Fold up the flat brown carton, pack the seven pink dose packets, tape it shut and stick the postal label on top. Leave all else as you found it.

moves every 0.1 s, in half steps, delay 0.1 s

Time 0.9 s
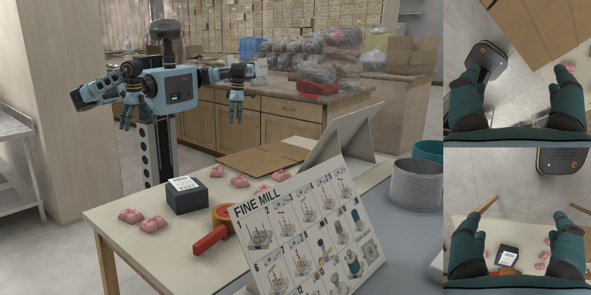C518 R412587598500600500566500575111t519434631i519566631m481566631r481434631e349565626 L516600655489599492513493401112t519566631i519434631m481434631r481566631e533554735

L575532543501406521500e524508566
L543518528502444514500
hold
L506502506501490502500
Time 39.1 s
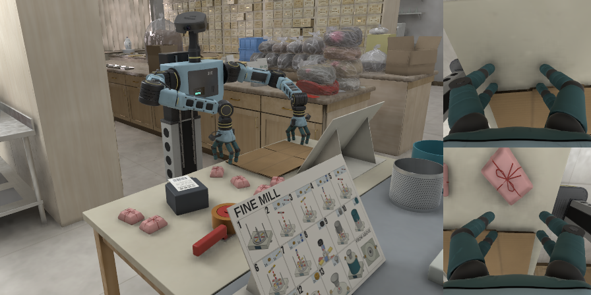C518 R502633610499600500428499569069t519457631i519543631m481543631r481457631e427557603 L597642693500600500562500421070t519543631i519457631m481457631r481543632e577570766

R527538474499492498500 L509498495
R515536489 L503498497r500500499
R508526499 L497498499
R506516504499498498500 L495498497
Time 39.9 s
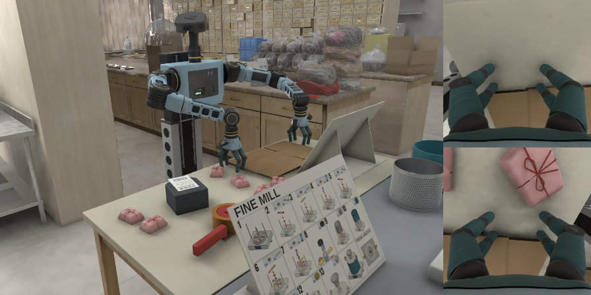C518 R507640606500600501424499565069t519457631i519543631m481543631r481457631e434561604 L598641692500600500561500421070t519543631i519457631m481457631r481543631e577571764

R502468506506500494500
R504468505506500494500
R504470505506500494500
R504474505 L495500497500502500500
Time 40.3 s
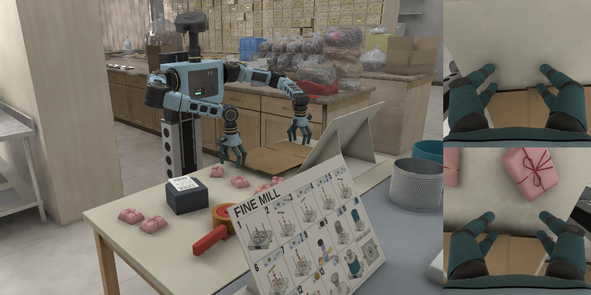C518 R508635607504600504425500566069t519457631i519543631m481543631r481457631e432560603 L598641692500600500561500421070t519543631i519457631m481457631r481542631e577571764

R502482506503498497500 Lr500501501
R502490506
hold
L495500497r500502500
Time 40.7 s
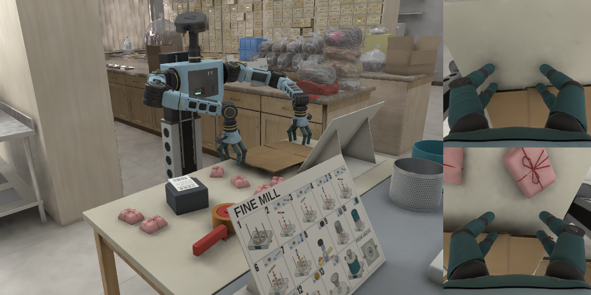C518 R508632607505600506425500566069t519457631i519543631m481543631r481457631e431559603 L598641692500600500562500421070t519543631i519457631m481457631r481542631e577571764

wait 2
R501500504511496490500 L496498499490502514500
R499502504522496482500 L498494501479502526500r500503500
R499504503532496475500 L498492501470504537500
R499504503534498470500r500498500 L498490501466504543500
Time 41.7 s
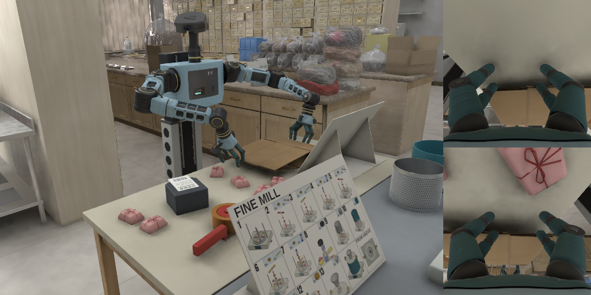C518 R508633607526591531425500566069t519457631i519543631m481543631r481458631e421564603 L598640692468592476562501421071t519544631i519457631m481457631r481543631e576571769

R501504504518498484500 L494496496480502521500r500503500
hold
R502500506
Rr500497501
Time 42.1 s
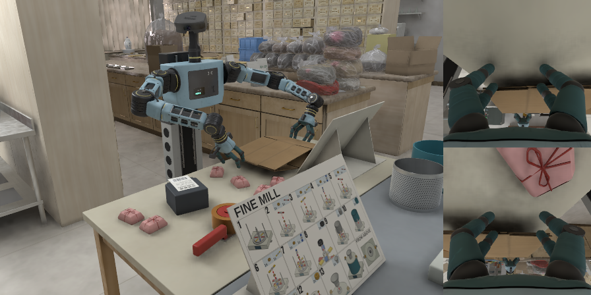C518 R508634607534586539425500566069t519457631i519543631m481543631r481457631e417567604 L598639692458584466562500422070t519543631i519457631m481457631r481544631e575573769

L492498496498504501500
Lr500501500
hold
hold
R505488509498496501500r500499500 L492500496509504489500
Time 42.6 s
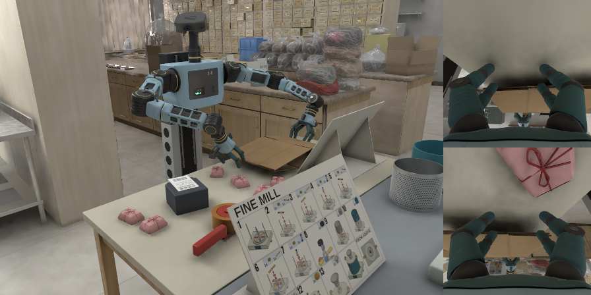C518 R508634607534585539425500566069t519457631i519543631m481543631r481456631e417567604 L598639692458584466562500422070t519543631i519457631m481457631r481544631e575573769

R508472512497496503500 L492502496520504477500r500500501
R514456516495496504500r500500501e515472495 L492504496530504463500
R518446522494496506500r500500501e522470495 L492504496534504457500
R524436528492496507500 L492504494537504452500
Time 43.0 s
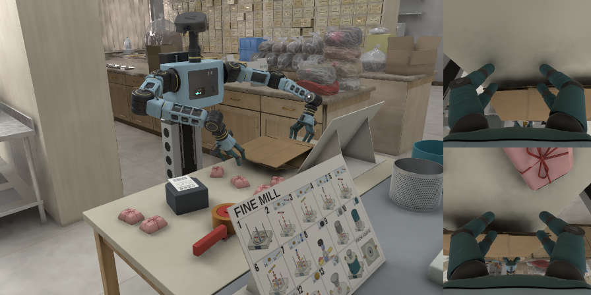C518 R509630607534586538425500567069t519457631i519543631m481543631r481455631e418565604 L598640692466590474562501422070t519543631i519457631m481457631r481544631e576572769

R530428534492496509500r500501500 L492504494535504453500
R537422542492496507500 L492504494530504458500r500501500
R544420549494496506500r500502500 L492502494523504467500
R549426553494496506500 L494500494514504479500
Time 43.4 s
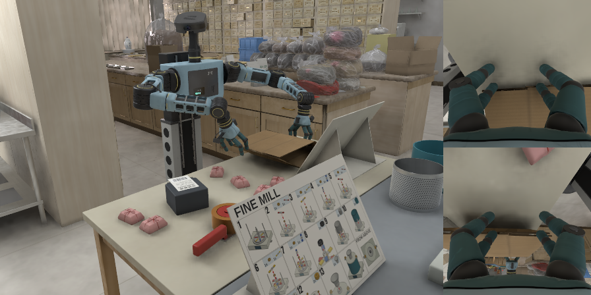C518 R513619611530589533426500567069t519457631i519543631m481543631r481456631e421560603 L599641693491599493562501422070t519543631i519457631m481457631r481542632e577571767

R552432555494496506500 Lr500502499
R555444558497496505500
R555454560503496501500
R561464564514496491500r500502500 L497498499496504506500
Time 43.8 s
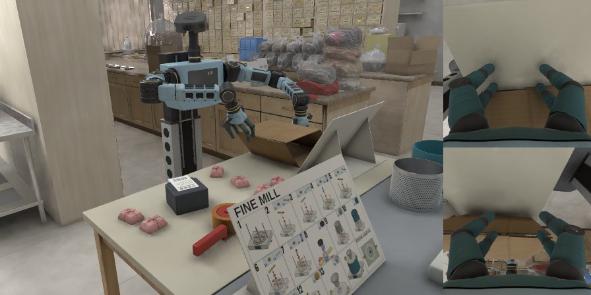C518 R521608619528591530425501566069t519457631i519543631m481543631r481456631e429555603 L599641692500600500562500422070t519543631i519457631m481457631r481542631e577571765

R564474567524496484500 L498496501491504511500
R567486570532496477500 L501494502483504520500r500503500
R568496572534498476500 L501490504478502528500
R567506570529498480500 L504488505470502535500
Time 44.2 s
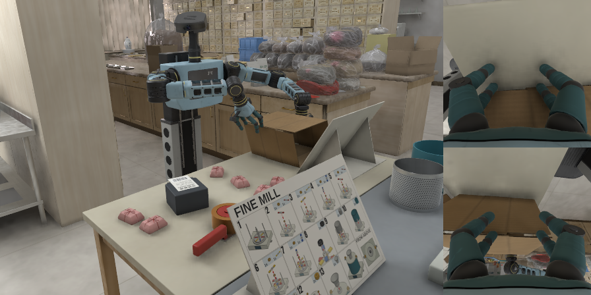C518 R531601628535586538425501566069t519457631i519543631m481543631r481456630e435555604 L599641693495600497561500421070t519543631i519457631m481457631r481543631e577571766

R567514568523498488500e558524515 L509488508463502542500
R566522567516498497500r500503502e568516520 L511488509459502543500
R566522565509500503500 L517488513458500544500
R562524566504502507500 L518488517457500542500
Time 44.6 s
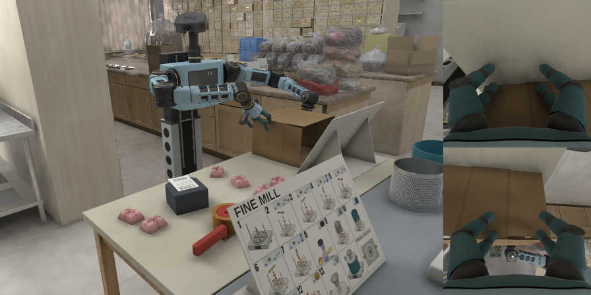C518 R543602639542576550424499565069t519457631i519543631m481543631r481458631e443560606 L599640693474594480561500420070t519543631i519457631m481457631r481544631e576571769

R557530565499502509500 L520490521457498542500
R555534560495502510500 L521492525457500542500
R552534555494502513500 L523494524460500538500r500500499
R541530541495502510500r500499500 L518496522466500532500
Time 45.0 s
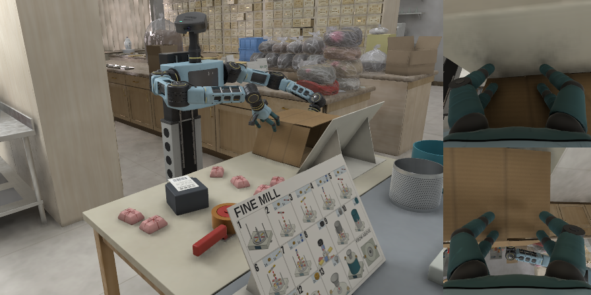C518 R553607649539577550425495566069t519457631i519543631m481543631r481458632e455561611 L602638696453578459561496421070t519543631i519457631m481457631r481544631e575574770

R529522530496502506500 L511496515474498523500r500499500
R513512515496500499500 L505494509483498512500
R499506503496496493500 L504492507487496504500
R487502487491486480500r500498499 L505486509484494495500
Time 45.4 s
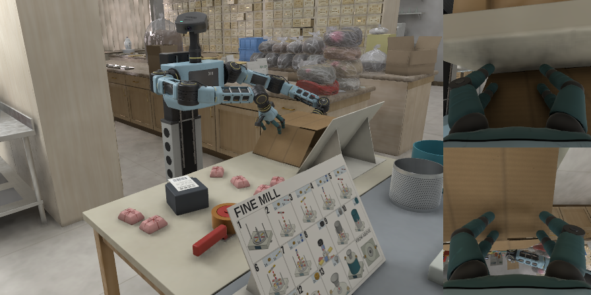C518 R559611655536580548425494566069t519457631i519543631m481543631r481458632e463561615 L605637699442562447563493423070t519543631i519457631m481457631r481544631e575578766

R479500473488478464500 L510478511475488489500r500499500
R474500465484470451500 L510470511467486482500
R471500457479468444500 L511464509458484476500
R472502454476468439500 L509462501453484467500
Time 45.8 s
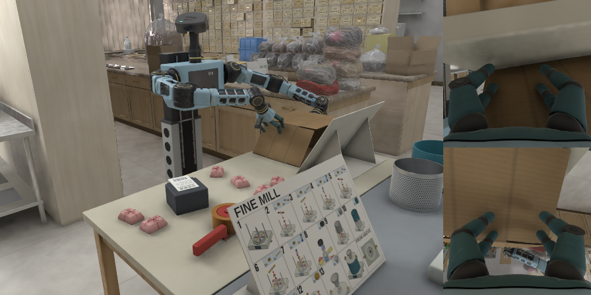C518 R557611652544577547420510559069t519457631i519543631m481543631r481457631e457563612 L607634700448558438566481427070t519543631i519457631m481457631r481543631e574577772

R474504454475472437500 L506460494450486457500
R476506453472474435500 L501458485448488452500
R477506455472478434500 L500458481449488447500
R479508456472480434500 L499460477448490445500
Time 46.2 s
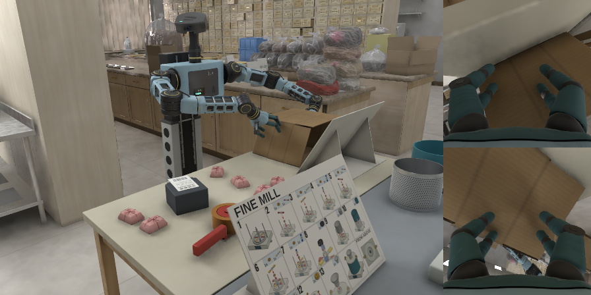C518 R554612644560565546421545541069t519457631i519543631m481543631r481457631e444569607 L609628699464548420564450442070t519543631i519457631m481457631r481543631e570573783

R484508459473482431500 L498462473450494445500e490482522
R489506459474486428500 L496466468451500447500
R492506463474490428500 L496468463453504446500
R494508462474494427500 L494470462453506446500
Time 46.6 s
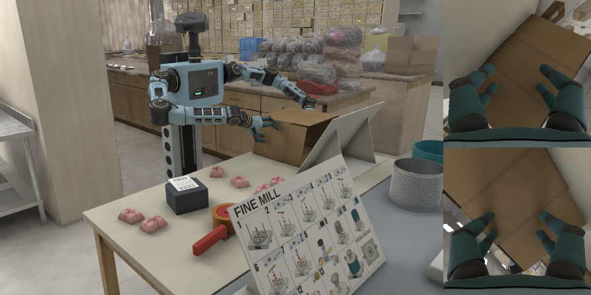C518 R551612638577546545440577524069t519457631i519543631m481543631r481456631e433580608 L609622694479531407546419462070t519543631i519457631m481457631r481543631e568569788

R494508464474498427500r500501500 L494470462453506446500
R495508466474500428500 L494472462456508449500
R496508468476504434500 L494472462459508452500
R498506473483504449500 L489478466468506462500
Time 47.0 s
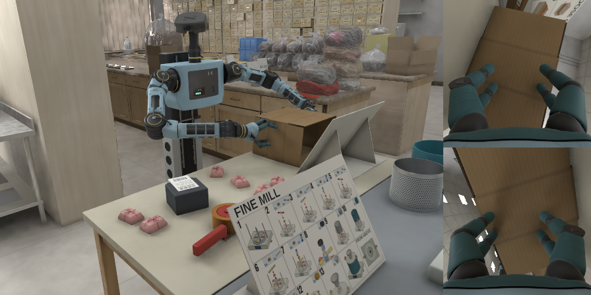C518 R551613632588520543474596509069t519457631i519543631m481543631r481457631e426597616 L609617688482512402519403484070t519543631i519457631m481457631r481543631e568574786

R499506484488504464500 L487484473477504474500
R499502492495504478500 L485490480
R499500498496502489500 L487496485
L489496491
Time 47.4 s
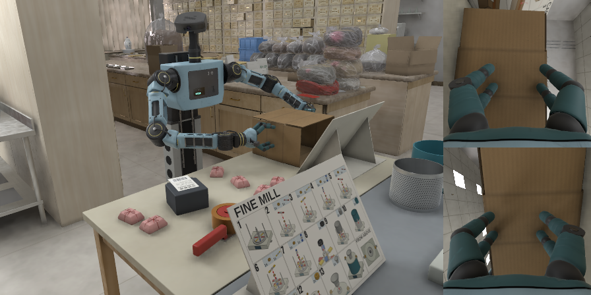C518 R551614628592502540498600500069t519457631i519543631m481543631r481457631e427607626 L608614683480501402501400499070t519543631i519457631m481457631r481543631e567579783

R501498504499500498500
Rr500501501 L492498494
Rm500501500
hold
Lr500501501
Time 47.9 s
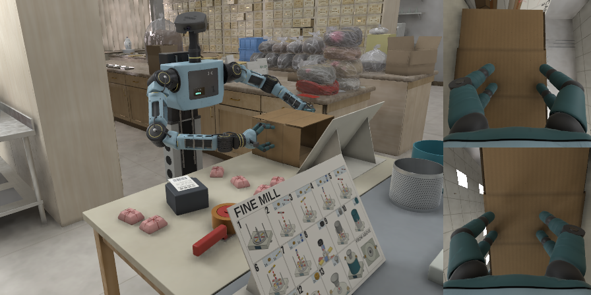C518 R551614628592500540500600500069t519457631i519543631m481542631r481456631e426608626 L607614682480500402500400500070t519543631i519457631m481457631r481543631e567580783

R502488506503500501500 L492488494501500502500
R499470503506500506500m500502500 L489470491506500506500m500501500
R493450498515500514500 L485450486515500514500
R489436491525500523500r500501500 L479434480525500523500
R484434489532500532500 L475430475533500529500
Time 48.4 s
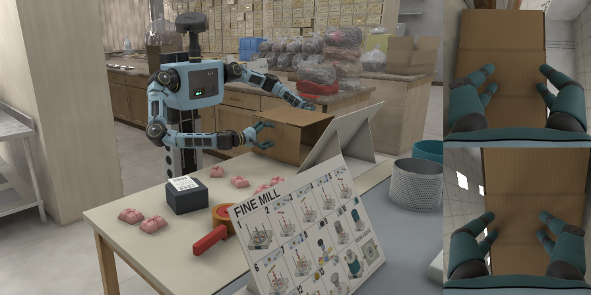C518 R551610627592501539497600503069t519457631i519543631m481543631r481457631e425606624 L607610682480502402503400497070t519543631i519457631m481457631r481543631e568577784

R482436485535500535500 L474432473537500534500m500501501
R482444483537500536500 L474440471537500536500
R482452483537500536500 L474448471537500534500
R482458485537500536500m500499500r500499501 L474454473537500534500
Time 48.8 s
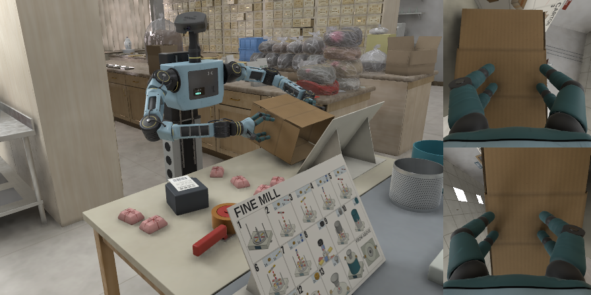C518 R547601624591510541480596521069t519457631i519543631m481544631r481458631e422596615 L604600678478517404520404479070t519543631i519457631m481457631r481543631e569568787

R482462485537500536500 L476460472537500534500r500501500
R482468483538500538500r500498501 L474466471539500536500
R481474481540502539500m500499500 L473470469542500537500
R479480480544502542500m500499500 L472478467545500540500
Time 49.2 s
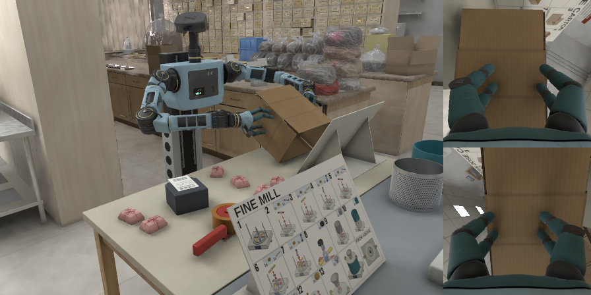C518 R544595620588518543463584540069t519457631i519543631m481544631r481458631e420586610 L601594674472531409537416460070t519543631i519457631m481457631r481543631e570566785

R476488478544500544500r500499500 L470484466545500542500
R474496479547500546500 L469494464549500545500m500502500
R474506477549500547500 L467504464550500544500r500501500
R472516480549500547500m500500501 L467516464550500544500
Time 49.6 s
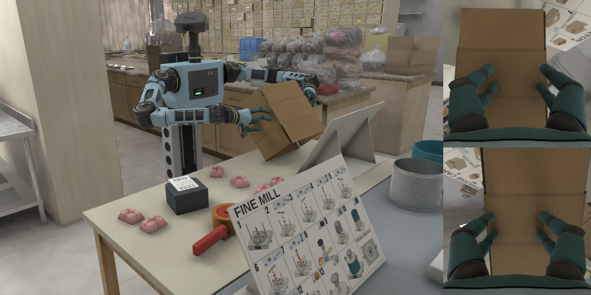C518 R540593616583526548447562558069t519457631i519543631m481543631r481457631e419580607 L597592670463545419554439442070t519543631i519457631m481457631r481543631e573567778

R472526480549500547500 L467526464550500544500
R471536482547500546500 L466536467548500543500m500501500e520504420
R473544483544500544500 L467542471547500541500e514506422
R477546489538500538500 L470546474541498535500
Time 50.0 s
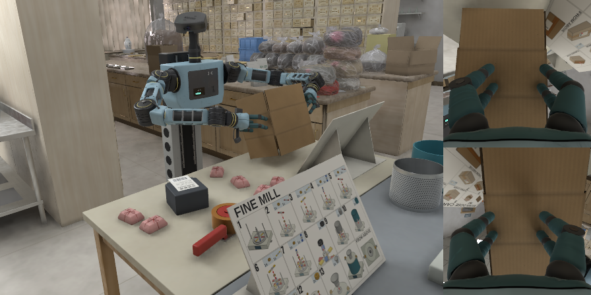C518 R535597612576532556436529571069t519457631i519543631m481543631r481456631e420577606 L592596665450554433564471429070t519543631i519457631m481458631r481544631e577569766

R483544493529500530500 L475546481532498527500r500499500
R489538499520500521500 L480540485523498518500
R495530504r500501500 L487530492
R498520507504500507500m500501500 L490520495
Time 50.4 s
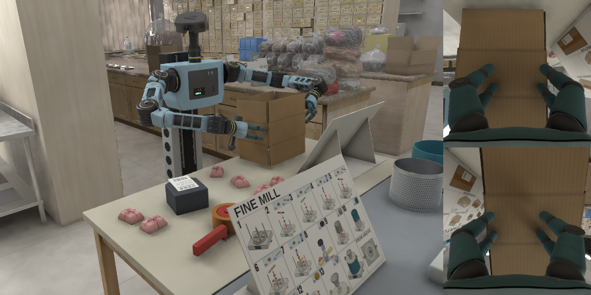C518 R531604609571533562433504574069t519457631i519543631m481542631r481456631e422578607 L589603662441557443567496426070t519543631i519457631m481457631r481544631e578571757

L492512496m500501500
R503504508
R503502508501500502500 Lm500501501
hold
